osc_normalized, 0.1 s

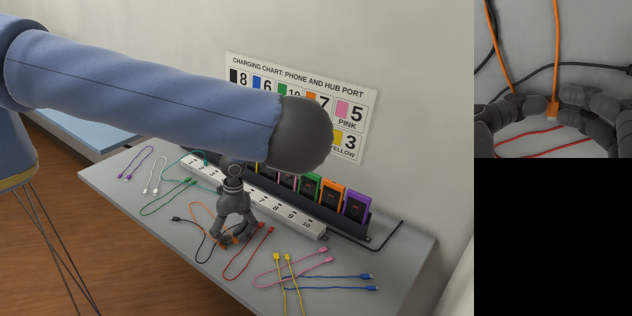R 569 -381 855, -8 -9 -99, 97 -22 -5, 12, tips 0 -18 159, 15 16 160, -15 16 160. Base. Camera 39 -950 1661, 58 61 -54, 73 -69 1

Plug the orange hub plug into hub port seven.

[0.000, 0.000, 0.000, 0.000, 0.000, 0.000, 0.94, 0.000, 0.015, 0.000, 0.000, -0.019, 0.001, 0.000, -0.019, 0.000, 0.000, 0.000, 0.000]
